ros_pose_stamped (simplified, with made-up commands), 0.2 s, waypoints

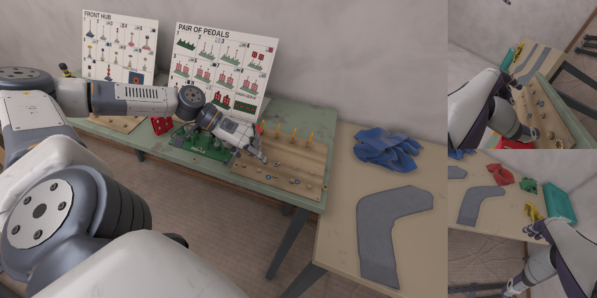R 425 -440 254, 0 0 -100, 100 0 0, 96, tips 15 -12 123, 21 106 124, 4 106 125, -13 107 122, -28 104 102. L 438 312 76, 39 -29 -87, -14 92 -37, 53, tips 15 0 124, 15 -93 126, 7 -43 74, -10 -40 66, -22 -39 59. Base. Head 47 46. Camera 104 59 535, 47 51 -72, 74 -68 0
right_pose: {position: {x: 0.4253, y: -0.4402, z: 0.2540}, orientation: {x: -0.707, y: -0.707, z: 0.000, w: 0.000}}
right_gripper: {position: 0.0960}
right_thumb: {thumb_x: 0.0150, thumb_y: -0.0120, thumb_z: 0.1231}
right_index: {index_x: 0.0211, index_y: 0.1057, index_z: 0.1242}
right_middle: {middle_x: 0.0040, middle_y: 0.1063, middle_z: 0.1253}
right_ring: {ring_x: -0.0125, ring_y: 0.1067, ring_z: 0.1216}
right_little: {little_x: -0.0281, little_y: 0.1044, little_z: 0.1022}
left_pose: {position: {x: 0.4384, y: 0.3124, z: 0.0764}, orientation: {x: -0.108, y: 0.962, z: -0.172, w: 0.185}}
left_gripper: {position: 0.0529}
left_thumb: {thumb_x: 0.0149, thumb_y: -0.0003, thumb_z: 0.1243}
left_index: {index_x: 0.0154, index_y: -0.0931, index_z: 0.1258}
left_middle: {middle_x: 0.0065, middle_y: -0.0433, middle_z: 0.0739}
left_ring: {ring_x: -0.0098, ring_y: -0.0399, ring_z: 0.0660}
left_little: {little_x: -0.0215, little_y: -0.0392, little_z: 0.0593}
base: {forward: 0.0000, left: 0.0000, turn_left: 0.000}
head: {pan: 0.828, tilt: 0.800}

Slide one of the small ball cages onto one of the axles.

right_pose: {position: {x: 0.4253, y: -0.4401, z: 0.2540}, orientation: {x: -0.707, y: -0.707, z: 0.000, w: 0.000}}
right_thumb: {thumb_x: 0.0149, thumb_y: -0.0120, thumb_z: 0.1231}
left_pose: {position: {x: 0.4361, y: 0.3174, z: 0.0759}, orientation: {x: -0.116, y: 0.962, z: -0.167, w: 0.180}}
left_gripper: {position: 0.0511}
left_thumb: {thumb_x: 0.0150, thumb_y: -0.0033, thumb_z: 0.1233}
left_index: {index_x: 0.0149, index_y: -0.0896, index_z: 0.1228}
left_middle: {middle_x: 0.0065, middle_y: -0.0433, middle_z: 0.0741}
left_ring: {ring_x: -0.0098, ring_y: -0.0402, ring_z: 0.0655}
left_little: {little_x: -0.0214, little_y: -0.0393, little_z: 0.0593}
base: {forward: -0.0001, left: 0.0000, turn_left: 0.000}
